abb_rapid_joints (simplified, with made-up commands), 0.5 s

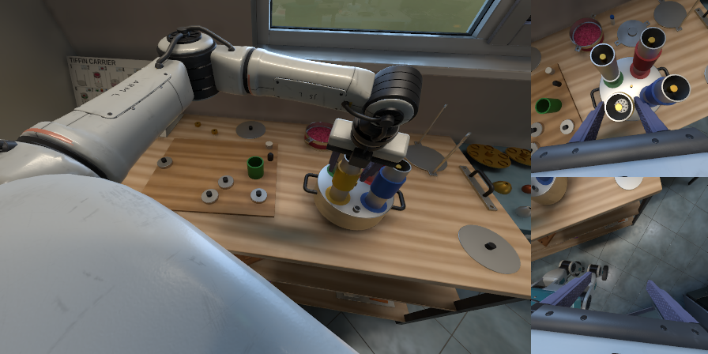R joints 18 108 8 132 -59 98 -138, 269 -349 305, 0 0 -100, 0 -100 0, 128. L joints 94 23 -93 98 -109 87 87, 536 81 186, 37 8 -93, 20 -98 0, 68. Torso joints 371. Base. Head 36 49. Camera 133 46 557, 53 39 -75, 59 -81 0
T_ROB_R: MoveAbsJ [18.1,107.8,8.2,131.7,-59.2,97.6,-137.7], v10, fine, tool0;
T_ROB_R: g_MoveTo 128.0;
T_ROB_L: MoveAbsJ [93.8,23.0,-92.6,97.7,-108.8,87.3,87.1], v10, fine, tool0;
T_ROB_L: g_MoveTo 67.8;
Set_torso [370.6];
Set_base [0.0,0.0,0.0];
Set_head [36.1,48.7];

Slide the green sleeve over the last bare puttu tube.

T_ROB_R: MoveAbsJ [18.1,107.8,8.1,131.7,-59.2,97.6,-137.7], v10, fine, tool0;
T_ROB_L: MoveAbsJ [98.6,22.8,-88.7,96.6,-103.6,92.1,84.6], v150, fine, tool0;
Set_head [36.0,48.7];
